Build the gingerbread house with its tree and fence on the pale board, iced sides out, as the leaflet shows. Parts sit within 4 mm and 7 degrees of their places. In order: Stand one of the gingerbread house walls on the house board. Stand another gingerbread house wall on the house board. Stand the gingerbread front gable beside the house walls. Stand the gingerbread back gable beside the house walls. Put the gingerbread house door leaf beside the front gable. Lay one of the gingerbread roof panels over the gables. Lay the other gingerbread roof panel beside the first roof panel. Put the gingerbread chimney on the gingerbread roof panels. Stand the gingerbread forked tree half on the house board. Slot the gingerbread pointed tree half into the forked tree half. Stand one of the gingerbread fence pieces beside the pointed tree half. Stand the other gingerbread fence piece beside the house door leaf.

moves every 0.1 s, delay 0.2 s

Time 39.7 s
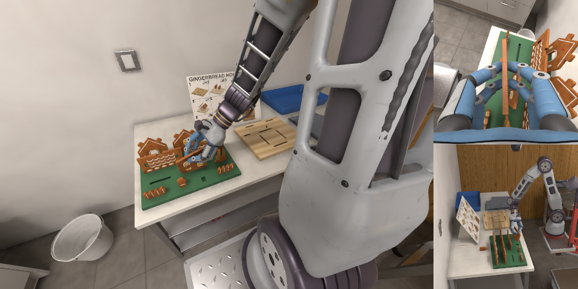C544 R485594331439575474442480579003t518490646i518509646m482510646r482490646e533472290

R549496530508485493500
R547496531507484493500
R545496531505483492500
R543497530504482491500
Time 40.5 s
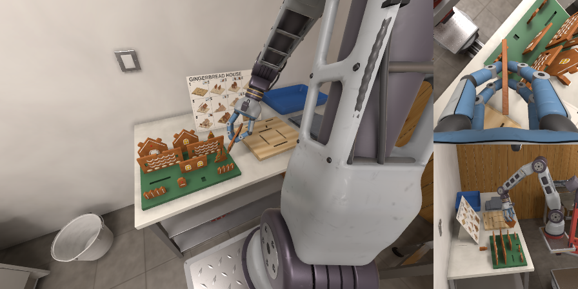C544 R523591353468589467411484544003t518490646i518509646m482510646r482491646e541475299

R539498530501482489500
R539499531500483488500
R539500531499484488500
R540501532498484487500
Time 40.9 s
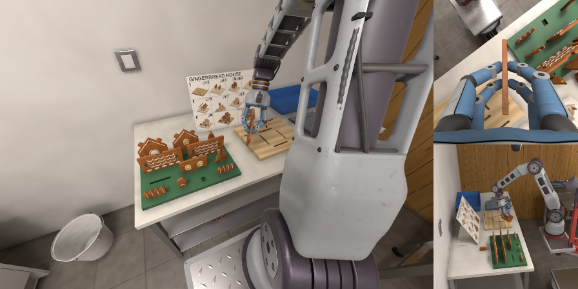C544 R540590364489592462402497520003t518490646i518509646m482510646r482491646e542479308

R542501533497484487500
R543502535496485487500
R543503535496486486500
R544506536495487486500
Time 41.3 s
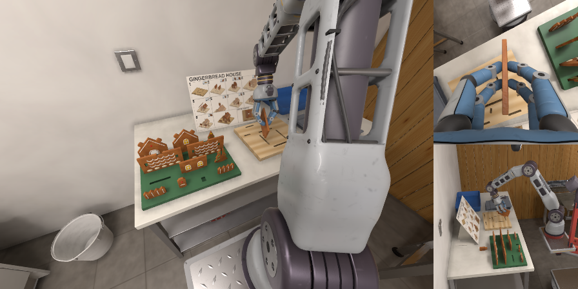C544 R557590377513590459401514498003t518490646i518509646m482510646r482491646e543485318

R543508535495489486500
R542513534494491488500
R538517530494492489500
R530526524493492490500i500489496
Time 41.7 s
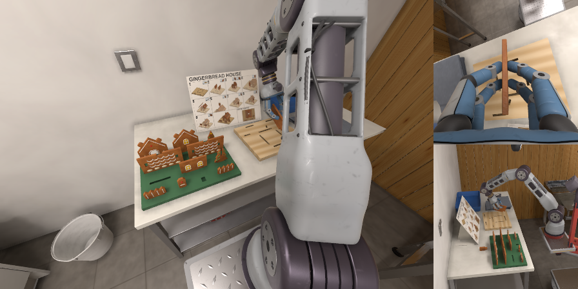C544 R576592390536583457407530481003t518490646i518509646m482510646r482491646e545495331

R519530516492493492500
R509531509492494495500
R503526504494496497500
R499516501
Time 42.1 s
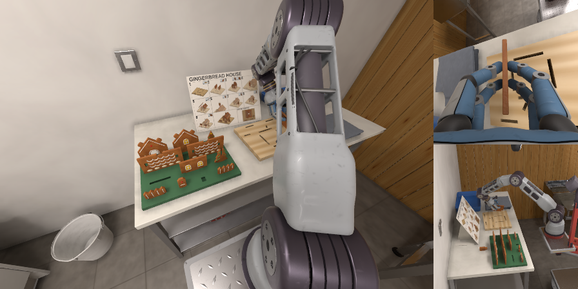C544 R587602398549573453413538468003t518490646i518509646m482510646r482491646e548509343

hold
hold
hold
R501503499
R501507498
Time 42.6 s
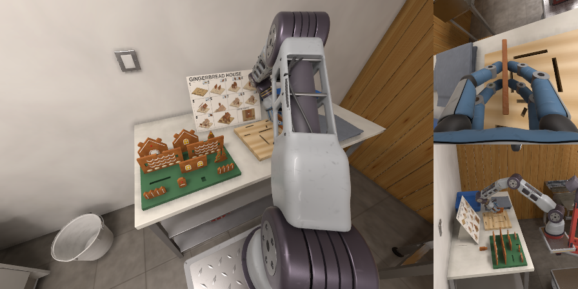C544 R587607399551571451415538465003t518490646i518509646m482510646r482491646e547515348

R502509497499501499500
R501509497
R501509498
R500508499
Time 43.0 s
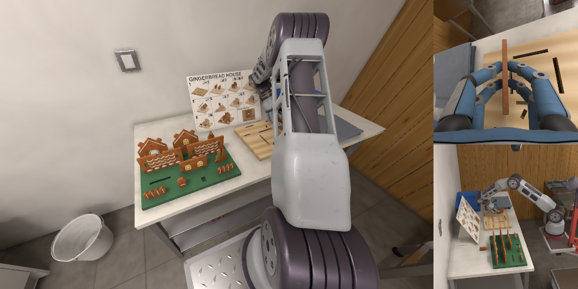C544 R588610398552570451415538465003t518490646i518509646m482510646r482491646e547516348

R501508501
R501507501
R499505500
R497503498
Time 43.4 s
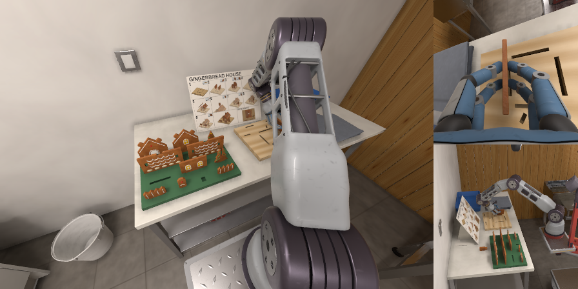C544 R588613398552570450415538465003t518490646i518509646m482510646r482491646e548517349

R495502498
R496501498500500501500
R500500500498499506500
R505499502495499511500i500488495m500487495r500514494
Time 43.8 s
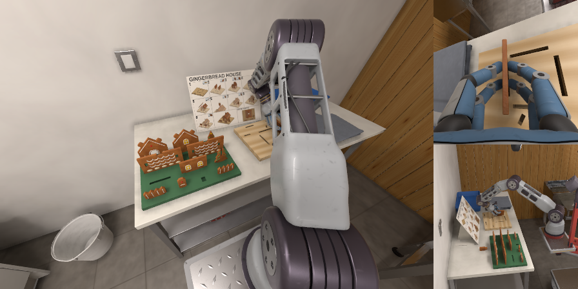C544 R587615397552570450415538465003t518490646i518509646m482510646r482491646e547518350

R509500504493499515500
R510500504493499516500
R511501503493499516500
R510502503493499514500
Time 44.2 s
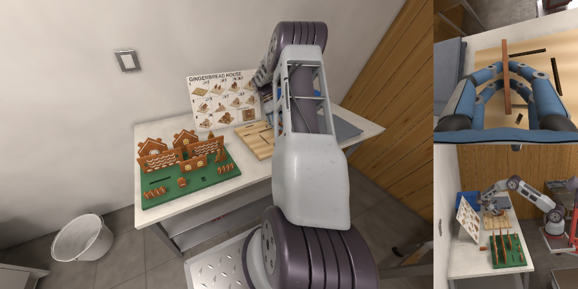C544 R588615398543573447411525462003t518490646i518510647m482509646r482490646e550520350

R508504504492499510500
R504503504493500505500
R501503503495500501500
hold
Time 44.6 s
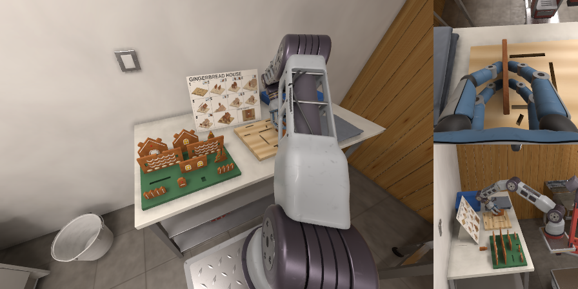C544 R592615399529575440408504460003t518490646i518509647m482510647r482491646e557526353

hold
hold
R500502501499500499500
R500504501498500499500
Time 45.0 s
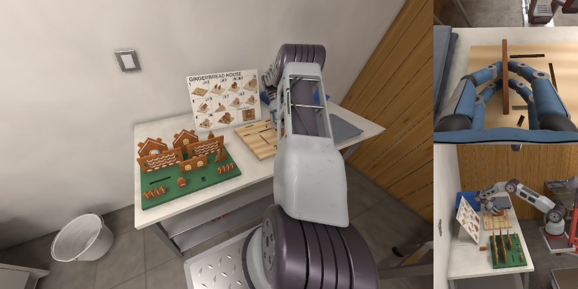C544 R592616399528572437408501460003t518490646i518509647m482510647r482491646e557530355

R500505501
hold
R500501500
R500501500
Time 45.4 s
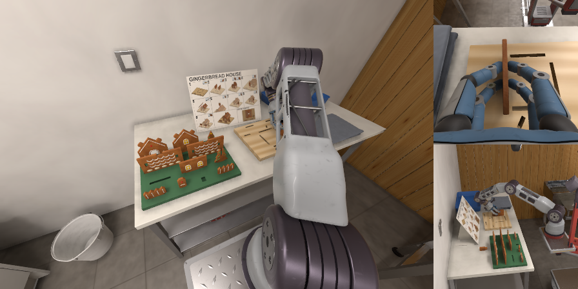C544 R592617400529571435408501460003t518490646i518509647m482510647r482491646e557532356

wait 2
Rt500504498i500493497m500493497r500507497
Rt499500500i500499500m500499500r500501500
Rt500499500i500501500m500501500r500499500
hold
Rt500499500i500501500m500501500r500499500
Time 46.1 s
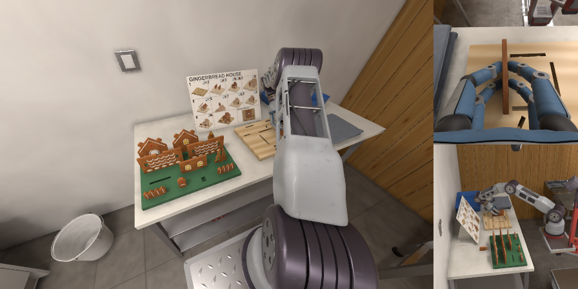C544 R592618400529571436408501460005t518489646i518510647m482510647r482490647e557533356

Ri500501500
Rt500495500i500505500m500505500r500495500
Rt500494500i500507500m500507500r500493500
Rm500505500
Rt500498500
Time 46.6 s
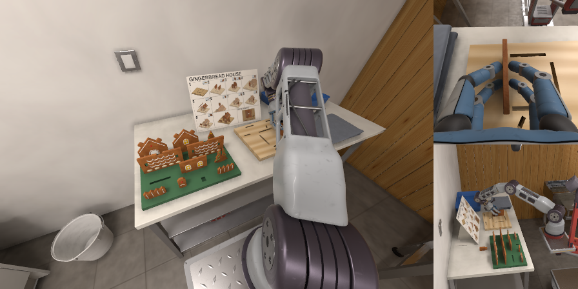C544 R592618400529571436408501460012t518485646i518514647m482514647r482487647e557533356

hold
hold
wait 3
R500491500
R500481500
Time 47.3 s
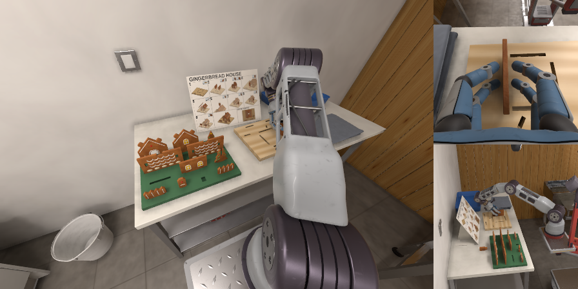C544 R592618400529571436408501460020t518482646i518518647m482518647r482482647e557533356

R500471500
R499466500500499500500
R494460497500496500500
R487457493500492500500
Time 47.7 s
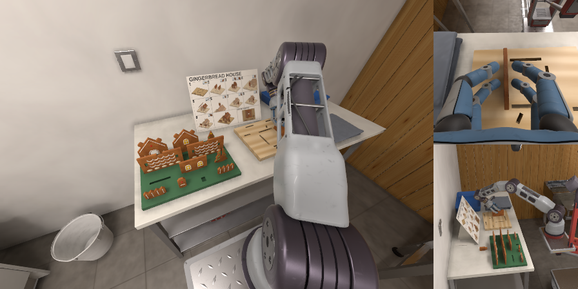C544 R592610400529571436408501460020t518482646i518518647m482518647r482482647e557529354

R472464485500488500500
R458476478499485500500
R449487473499482500500
R448494472500481500500
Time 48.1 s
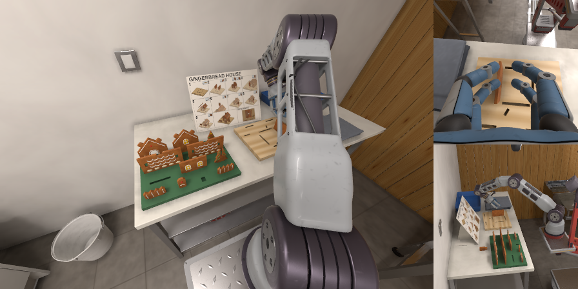C544 R584594396537571440414501448020t518482646i518518647m482518647r482482647e552516348

R447498472500481500500
R448500472500481500500
R449501472499480501500
R450501472499480501500
